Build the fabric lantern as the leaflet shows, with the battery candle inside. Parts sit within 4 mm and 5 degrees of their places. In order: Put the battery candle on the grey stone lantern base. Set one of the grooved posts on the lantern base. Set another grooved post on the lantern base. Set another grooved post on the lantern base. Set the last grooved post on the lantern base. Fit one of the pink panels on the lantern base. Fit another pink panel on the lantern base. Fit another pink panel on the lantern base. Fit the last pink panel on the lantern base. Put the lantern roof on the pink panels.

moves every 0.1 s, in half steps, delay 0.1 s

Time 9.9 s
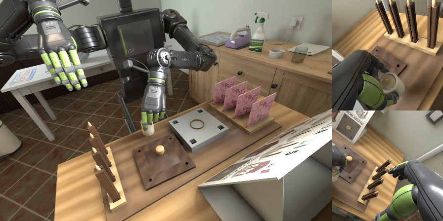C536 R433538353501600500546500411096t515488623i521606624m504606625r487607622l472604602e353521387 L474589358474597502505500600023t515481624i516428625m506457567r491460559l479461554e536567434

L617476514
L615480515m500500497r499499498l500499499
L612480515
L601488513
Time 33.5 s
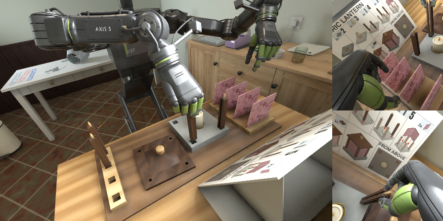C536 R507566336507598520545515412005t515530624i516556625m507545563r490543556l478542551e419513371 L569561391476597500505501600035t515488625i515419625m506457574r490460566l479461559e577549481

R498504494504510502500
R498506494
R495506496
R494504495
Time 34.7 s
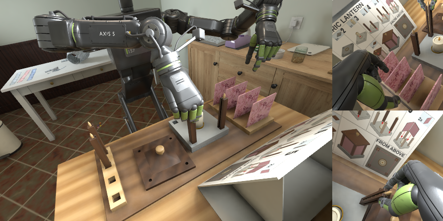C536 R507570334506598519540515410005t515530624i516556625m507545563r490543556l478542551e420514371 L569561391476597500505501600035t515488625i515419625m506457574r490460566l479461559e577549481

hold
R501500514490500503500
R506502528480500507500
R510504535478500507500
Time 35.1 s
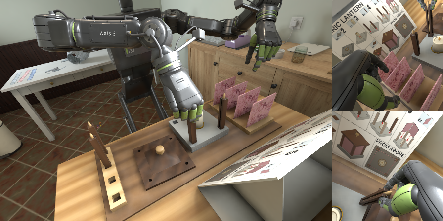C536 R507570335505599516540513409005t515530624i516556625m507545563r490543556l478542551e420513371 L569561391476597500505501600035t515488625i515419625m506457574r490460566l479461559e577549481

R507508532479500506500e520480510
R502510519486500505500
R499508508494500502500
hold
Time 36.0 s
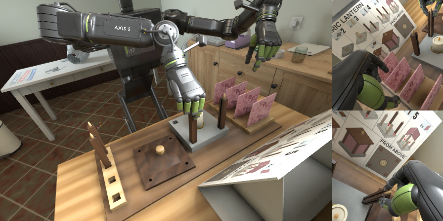C536 R509572341500600501540501408005t515530624i516556625m507545563r490543556l478542551e423509373 L569561391476597500505501600035t515488625i515419625m506457574r490460566l479461559e577549481

Rt500499500i500501500
Rt500497500i500503500
Rt500495500i499504500
Rt500491499i499512499m500498503r500498504l501498502
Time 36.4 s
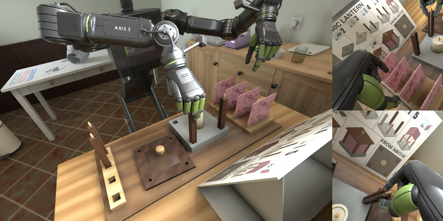C536 R509573341500600501540501408009t515528624i516559626m507545563r490543556l478542551e423510373 L569561391476597500505501600035t515488625i515419625m506457574r490460566l479461559e577549481

Rt500493500m500499503l501497503
Rt500499500i500508500m499499508r500498507l500499504
Ri500502500r500500504l500499503
R497492500t500495500i500508500m500500506r500500503
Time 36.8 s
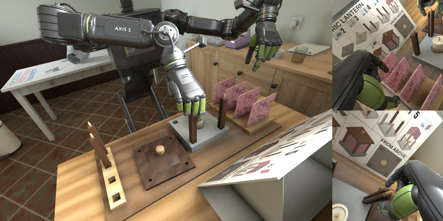C536 R509573341500600501540501408020t515522624i515570625m506543568r490541561l478539555e423510373 L569561391476597500505501600035t515488625i515419625m506457574r490460566l479461559e577549481

R497476500m500500502r500500502l500500502
R496460501m500500502r500500502l501500502
R489452499500506500500m500500502r500500502
R475452497500512500500r500500502l501500502
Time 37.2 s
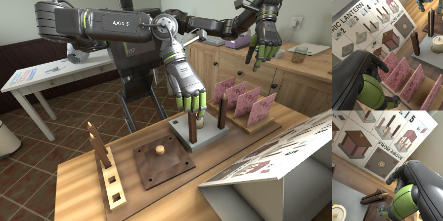C536 R509567341500600501539501408029t515516624i515577625m506543572r490541564l479539557e423508373 L569561391476597500505501600035t515488625i515419625m506457574r490460566l479461559e577549481

R448460492500526500500l500500502e474470505
R419468487500540500500m500500501r500499501e461468505
R396480479498560501500
R385488478498574501500
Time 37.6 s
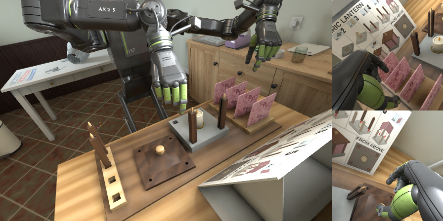C536 R496560338501600501516501401029t515516624i515578625m506543574r490540566l479539559e417502374 L569561391476597500505501600035t515488625i515419625m506457574r490460566l479461559e577549481

R385490478498582501500
R389492480500584500500e475488504
R390492481500584500500e480490503
R386490479500582503500e477496500
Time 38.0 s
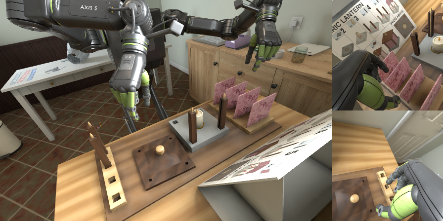C536 R472558333502600500457501410029t515516624i515578625m506543574r490540566l479539559e409499375 L569561391476597500505501600035t515488625i515419625m506457574r490460566l479461559e577549481

R383492479500578503500e472502499
R383498479500572503500e463508498
R395506482501554502500e460510498
R418516485501534502500
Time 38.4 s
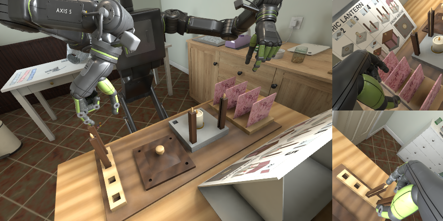C536 R448557329501600499416500445029t515516624i515578625m506543574r490540566l479539559e401498375 L569561391476597500505501600035t515488625i515419625m506457574r490460566l479461559e577549481

R450526491500516500500
R478530497498506501500
R493518500
hold
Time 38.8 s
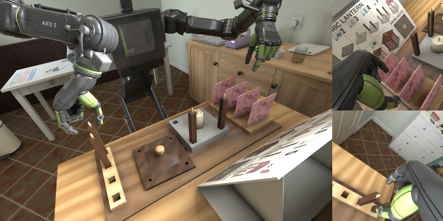C536 R439563327500600499411500455029t515516624i515578625m506543574r490540566l479539559e395501374 L568561391476597500505501600035t515488625i515419625m506457574r490460566l479461559e577549481

hold
hold
R497520502t500505500i500496500
R497544500
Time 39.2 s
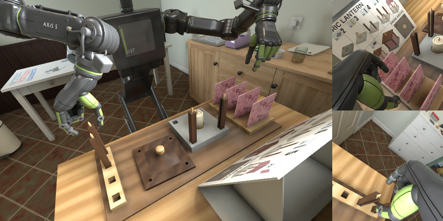C536 R439563327500600499411500455029t515516624i515578625m506543574r490540566l479539559e395502374 L569561391476597500505501600035t515488625i515419625m506457574r490460566l479461559e577549481

R497552500i500496500
R498544501502500499500t500504500i500496500
R497524502i500496500
R497506502500500500500t500503500i500496500
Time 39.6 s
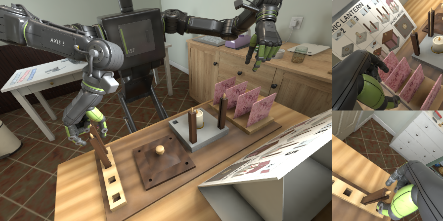C536 R438574327500600500411500455021t515521624i515573625m506543574r490540566l479539559e395506372 L569561391476597500505501600035t515488625i515419625m506457574r490460566l479461559e577549481

Rt500503500i500496500
Rt500504500i500496500
Ri500496500
Rt500504500i500496500
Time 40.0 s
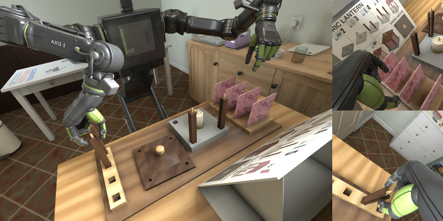C536 R438574327500600500411500455014t515526624i515568625m506543574r490540566l479539559e395507372 L569561391476597500505501600035t515488625i515419625m506457574r490460566l479461559e577549481

Rt500504500i500496500
Rt500504500i500496500
Rt500504500i500496500
Rt500504500i500496500
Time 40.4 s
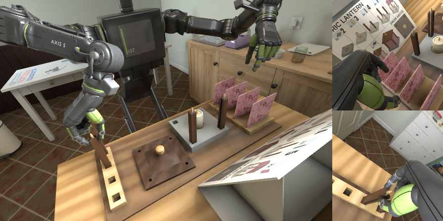C536 R438574327500600500411500455009t515530624i515564625m506543574r490540566l479539559e395507372 L569561391476597500505501600035t515488625i515419625m506457574r490460566l479461559e577549481

Rt500504500i500496500
Rt500500499i500499500
Rt501511496i502489496m500500499r500500499l500500499
Rt502523491i504477490m500500497r500500497l501500497
Rt504532486i506469484
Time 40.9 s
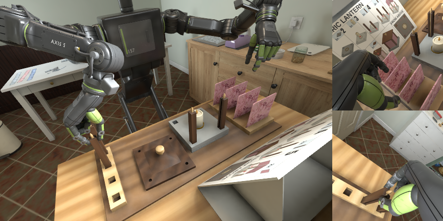C536 R438574327500600500411500455005t515531624i516561625m506543574r490540566l479539559e395507372 L569561391476597500505501600035t515488625i515419625m506457574r490460566l479461559e577549481

R498488501i506471485m500500497r500500497
R500468503m500500497r500500497l501501498
R504450505499494498500m500500497l501500498e500474510
R510438510499484498500m500500497r500500497l500500498e495466514
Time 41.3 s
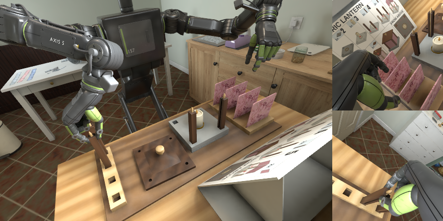C536 R439571327500600500411500455003t515533623i516559625m506544571r490540562l479539556e395506372 L569561391476597500505501600035t515488625i515419625m506457574r490460566l479461559e577549481

R529436521499468498500m500500497r500500497l500500498
R555446536500450497500
R575464548502434496500m500500497r500501497l500501498
R583478552501422494500e496484508
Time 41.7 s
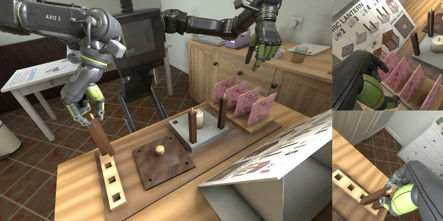C536 R445559331502600499424501436003t515533623i516560625m507544567r490540559l479540553e393499375 L568561391476597500505501600035t515488625i515419625m506457574r490460566l479461559e577549481

R580490552502416493500m500500497e492492506
R576496550502414493500r499501499l500501499e487502503
R573500545505414494500e485512497
R570502542505414494500m500501499r499501499l500501499e488516494
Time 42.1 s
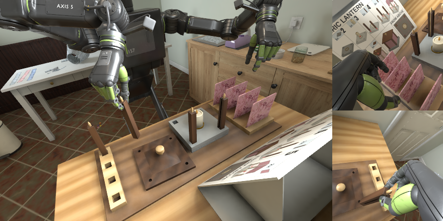C536 R464556342505600502474504403003t515533623i516560625m507544564r490541557l479541552e392497377 L569561391476597500505501600035t515488625i515419625m506457574r490460566l479461559e577549481

R567502542505414494500e491520492
R566504540506414495500e499526488
R566502540508414497500r500502499e512528486
R569502540508414497500e523530485
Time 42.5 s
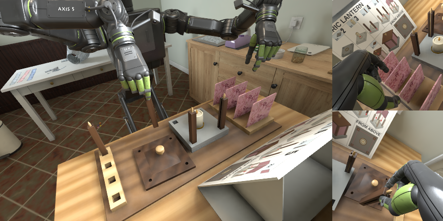C536 R479557351504600509538507408003t515533623i516560625m507545563r490542556l478542551e391501375 L569561391476597500505501600035t515488625i515419625m506457574r490460566l479461559e577549481

R570502542506414498500e538534481
R572504541507414500500e553538480
R574504544507414500500e572540482
R578504546506414501500e591542488
